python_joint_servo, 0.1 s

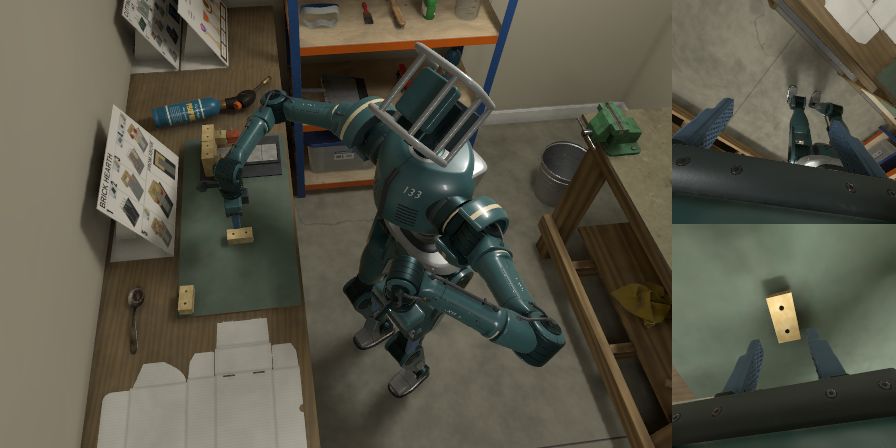R joints 56 64 -59 106 76 -94 63, 432 -334 123, 1 -1 -100, -42 -91 0, 50. L joints 123 66 -90 114 116 -111 52, 353 297 377, 0 0 -100, 0 -100 0, 110. Torso joints 473. Base. Camera 777 664 1478, -35 -48 -80, -83 56 2
right.servo_j([0.982, 1.121, -1.023, 1.857, 1.324, -1.640, 1.092])
right.gripper.move(0.050)
left.servo_j([2.152, 1.154, -1.579, 1.981, 2.018, -1.945, 0.912])
left.gripper.move(0.110)
torso.move(0.473)
base.move(0.000, 0.000, 0.000)

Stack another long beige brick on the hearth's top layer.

right.servo_j([0.971, 1.120, -1.028, 1.853, 1.316, -1.625, 1.089])
